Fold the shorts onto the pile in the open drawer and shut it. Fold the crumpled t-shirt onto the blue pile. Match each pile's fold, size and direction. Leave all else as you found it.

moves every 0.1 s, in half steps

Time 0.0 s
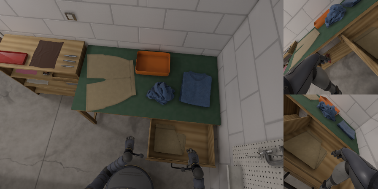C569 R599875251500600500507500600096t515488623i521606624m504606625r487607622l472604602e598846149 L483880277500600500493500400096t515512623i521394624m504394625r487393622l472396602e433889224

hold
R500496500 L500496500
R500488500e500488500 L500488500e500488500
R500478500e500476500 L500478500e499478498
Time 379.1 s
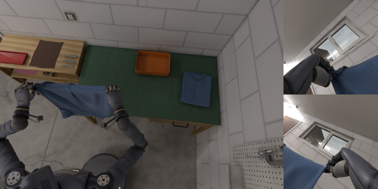C569 R457720339468548581482412545000t514543623i522550626m503548626r488547622l473549610e503792269 L353720346505548588497588452000t516464623i521453625m504457624r487453621l472451609e285765280

R521502497492502498500 L518504499491500501500
R528504497491502496500 L524504497488500500500
R533506497488504496500 L530504496487500501500
R536506494485504495500 L534506498485500502500
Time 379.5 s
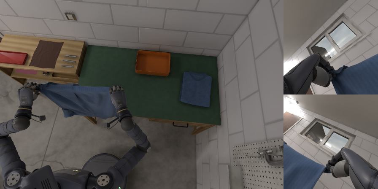C569 R463722339471555578481416552000t514543623i522550626m503548626r488547622l473549610e507788267 L358722345505555583497584445000t516464623i522453625m504457624r487453621l472451609e290763285

R536506494485504495500 L534506498483500503500
R537506496485502495500 L533506497484502500500
R537508496483502494500 L531506498484502500500
R536506494483504494500 L531508498484500500500
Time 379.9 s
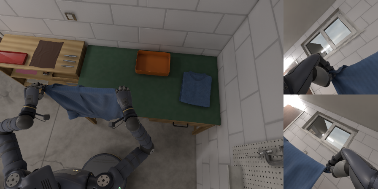C569 R470724338474564573479423560000t514544623i522550626m503548626r488547622l473549610e512783265 L365724345505564577496577436000t516464622i522452625m504457624r487453621l472451609e297760291

R535506496485504495500 L534506498484500500500
R537508496485504495500 L534506498482500501500
R537508496484504493500i495473485 L532506499483500503500
R537506496484504493500 L531508498485500502500e528482516
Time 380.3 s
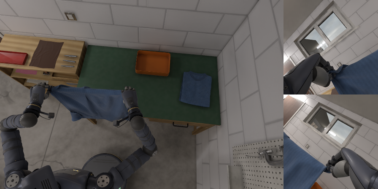C569 R480726337480574564478433571000t514544623i522550626m503548626r488547622l473549610e516779262 L373726344504574567495567426000t516463622i522452625m504457624r487453621l472451609e306756296

R533504497486504497500 L528506497487500501500
R526504496489502497500 L524504497488500500500
R520504498491502496500 L518504499490500499500
R515502498493502497500t507539475 L512504500493500500500
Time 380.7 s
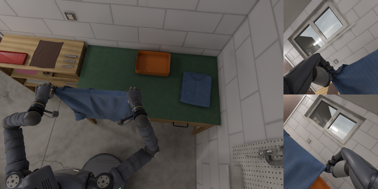C569 R486728336483580557478440577000t514544623i522551626m503548626r488547622l473549610e519775261 L379728343504580560495560420000t517463622i522452625m504457624r487453621l472451609e312753299

L504500500
hold
hold
L499500498
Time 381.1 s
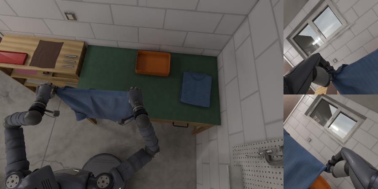C569 R487728336484581556478441578000t514544623i523551626m503548626r488547622l473549610e519774261 L380728343504581559495559419000t517463622i522452625m504457624r487453621l472451609e313753299

hold
hold
hold
hold
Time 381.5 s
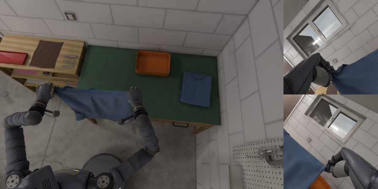C569 R487728336484581557478441578000t514544623i523551626m503548626r488547622l473549610e519774261 L380728343504581559495559419000t517463622i522452625m504457624r487453621l472451609e313753299

hold
hold
hold
hold
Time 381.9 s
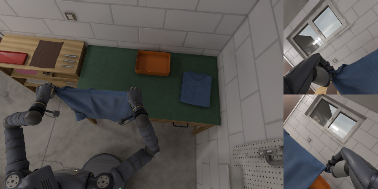C569 R487728336484581557478441578000t514544623i523551626m503548626r488547622l473549610e519774261 L380728343504581559495559419000t517463622i522452625m504457624r487453621l472451609e313753299

hold
hold
hold
hold
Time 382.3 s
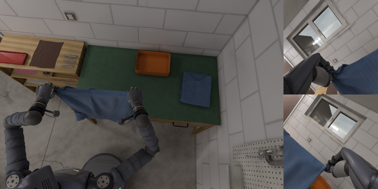C569 R487728336484581557478441578000t514544623i523551626m503548626r488547622l473549610e519775261 L380728343504581559495559419000t517463622i522452625m504457624r487453621l472451609e313753299

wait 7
R506502499 L504502500
R511506498 L509504499
R515510498 L515510498
R522512498 L520514498498502501500
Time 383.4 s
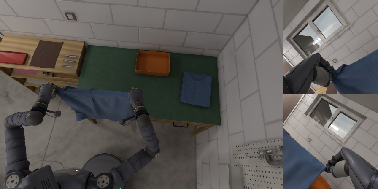C569 R488729336484581556478441578000t514544623i523551626m503548626r488547622l473549610e519776260 L381729343504581559495559419000t517463622i522452625m504457624r487453621l472451609e314754300

R527516498 L524516497
R527520498 L525518499
R527520498 L525520499
R528520500 L527520498
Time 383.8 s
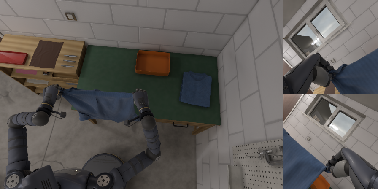C569 R495733335484581557478441578000t514544623i523551626m503548626r488547622l473549610e521779256 L387733343504581558494558419000t517463622i522452625m504457624r487453621l472451609e318755301

R526522501 L525520499
R524522502 L523522503
R521520508 L520522509
R519520516 L516520516
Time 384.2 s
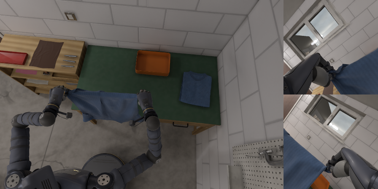C569 R500738336484581557478441578000t514544623i523551626m503548626r488547622l473549610e521782252 L393738344504581558494558419000t517463622i522452625m504457624r487453621l472451609e321758302

R514516524 L514516524
R512512528 L512512528e503502501
R509512530 L510512529
R509512530 L506512529
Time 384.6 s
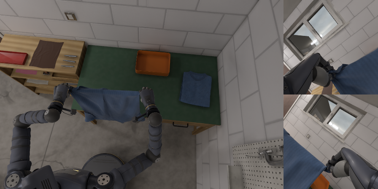C569 R503741342484581556478441578000t514544623i523551626m503548626r488547622l473549610e520783254 L395741349504581558494558419000t517463622i522452625m504457624r487453621l472451609e323759302

R505516527 L505516527
R502520522 L501520525
R495524519e486516508 L492526519
R486526515 L485526514
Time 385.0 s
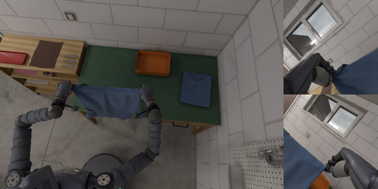C569 R504745347484581556478441578000t514544623i523551626m503548626r488547622l473549610e518785256 L396745355504581558494558419000t517463622i522452625m504457624r487453621l472451609e322762301

R479524512 L479524512
R476522510 L476522510
R473516509 L473516509
R471512510 L468510510
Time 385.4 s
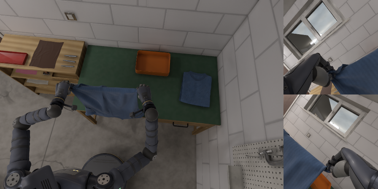C569 R499751350484581557478441578000t514544623i523551626m503548626r488547622l473549610e515789256 L392751358505581558494558419000t517463622i522452625m504457624r487453621l472451609e317766300

R468506510 L467506511
R468504510 L467506511
R468504510 L468504510
R468502510 L466502509e469498488
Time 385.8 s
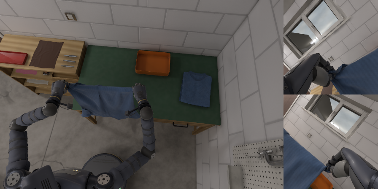C569 R492753353484581556478441578000t514544623i523551626m503548626r488547622l473549610e513790259 L385752360504581558494558419000t517463622i522452625m504457624r487453621l472451609e311768297

R467502508 L466502509
R466502506 L467502508
R466502506 L467502508
R467500508 L465502507
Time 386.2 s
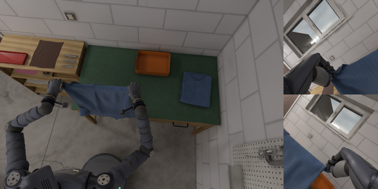C569 R484753355484581557478441578000t514544623i523551626m503548626r488547622l473549610e510791262 L377753363505581558494558419000t517463622i522452625m504457624r487453621l472451609e305768294

R466500506 L465502507
R466502506 L465500507
R466502506 L465500504
R465500504 L465500504
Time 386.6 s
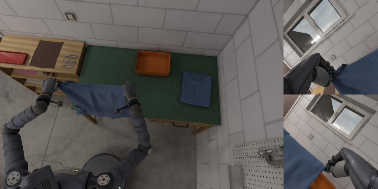C569 R477754357484581556478441578000t514544623i523551626m503548626r488547622l473549610e507791265 L369753364504581558494558419000t517463622i522452625m504457624r487453621l472451609e299769291

R467498503 L465500504
R465500504 L465500504
R467500503 L465500504e470494481
R467500503 L467500503e473494482
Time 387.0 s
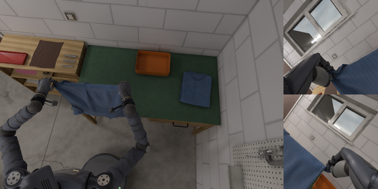C569 R470754358484581556478441578000t514544623i523551626m503548626r488547622l473549610e504792267 L362754365505581558494558419000t517463622i522452625m504457624r487453621l472451609e294769287

R469500502 L469500502
R475500501 L472500500
R481498500 L479498501
R488498500 L487498501
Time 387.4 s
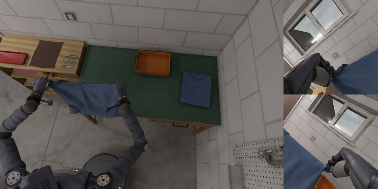C569 R463754358484581556478441578000t514544623i523551626m503548626r488547622l473549610e502792270 L356754366505581558494558419000t517463622i522452625m504457624r487453621l472451609e290769284

R496500500
hold
hold
hold
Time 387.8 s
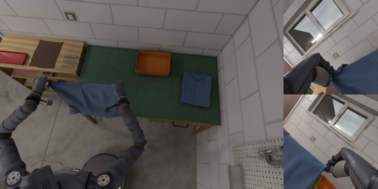C569 R462754358484581557478441578000t514544623i523551626m503548626r488547622l473549610e501792270 L355754366505581558494558419000t517463622i522452625m504457624r487453621l472451609e289769284

hold
hold
hold
hold
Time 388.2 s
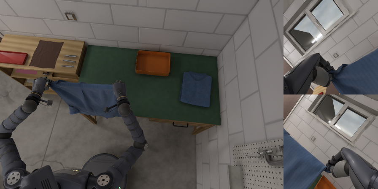C569 R462754358484581557478441578000t514544623i523551626m503548626r488547622l473549610e501792270 L355754366505581558494558419000t517463622i522452625m504457624r487453621l472451609e289769284

hold
hold
hold
hold
hold
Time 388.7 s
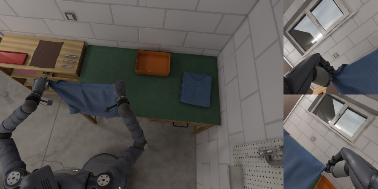C569 R462754358484581557478441578000t514544623i523551626m503548626r488547622l473549610e501792270 L355754366505581558494558419000t517463622i522452625m504457624r487453621l472451609e289769284

B502500500
B510500500
B523500499
B536500499
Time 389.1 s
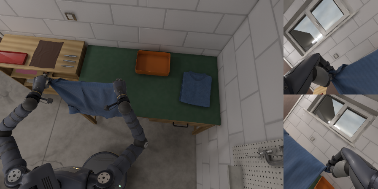C569 R463753361484580557478441577000t514544623i523551626m503548626r488547622l473549610e502792275 L355753369505581559494559419000t517463622i522452625m504457624r487453621l472451609e290769288

B547500499
B554500499
B556500499
R499498498 B553500499
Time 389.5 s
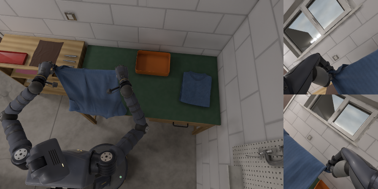C569 R465754386484581556478441578000t514544623i523551626m503548626r488547622l473549610e503792297 L357754395505581558494558419000t517463622i522452625m504457624r487453621l472451609e291769311

B547500499
B537500499
B525500499
B511500500
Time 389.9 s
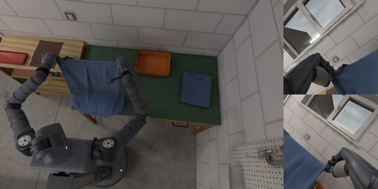C569 R466755404484581556479442578000t514544623i523551626m503548626r488547622l473549610e505792313 L359754413505581558493558419000t517463622i522452625m504457624r487453621l472451609e293769329

hold
hold
hold
hold
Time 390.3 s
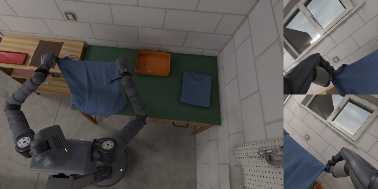C569 R466753401484581557478441578000t514544623i523551626m503548626r488547622l473549610e505792314 L359753410505581558493559419000t517463622i522452625m504457624r487453621l472451609e293769329

hold
hold
hold
hold
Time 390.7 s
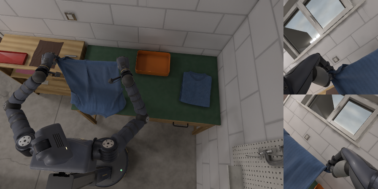C569 R466754403484581556478441578000t514544623i523551626m503548626r488547622l473549610e505792314 L359754412505581558493558419000t517463622i522452625m504457624r487453621l472451609e293769329

hold
hold
R501502502 L499502503
R501510502e500510500 L501510502e500510500
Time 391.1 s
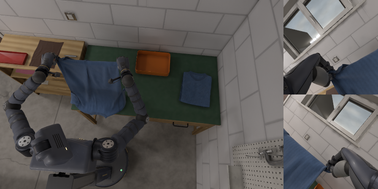C569 R466754403484581557478441578000t514544623i523551626m503548626r488547622l473549610e505792314 L359754411505581558493558419000t516463622i522452625m504457624r487453621l472451609e293769329

R500520500e500522500 L499520498e500522500
R499532498e500532500 L499532498e500534500
R499542498e501540497 L500542500e499540498
R500548500e501546495 L500548500e498544497
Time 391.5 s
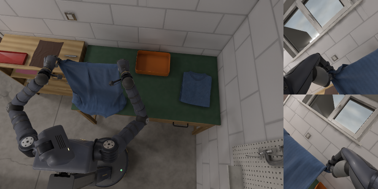C569 R466763402484581557478441578000t514544623i523551626m503548626r488547622l473549610e505799313 L359762411505581558493558419000t516463622i522452625m504457624r487453621l472451609e293776329

R503546501e501544497 L500546500e498542497
R502540499e500540500 L499542498e499540498
R499538498e500538500 L499538498e500540500
R499536498e501536502 L499536498e500538500
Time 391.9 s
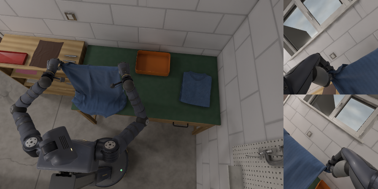C569 R466772403484581557478441578000t514544623i523551626m503548626r488547622l473549610e505808313 L359772411505581558493558419000t516463622i522452625m504457624r487453621l472451609e292785328

R500538500e501538502 L500536500e501538502
R502538499e501540502 L500538500e500540500
R502542499e500542500 L500542500e500542500
R500540500e500542500 L500542500e500542500
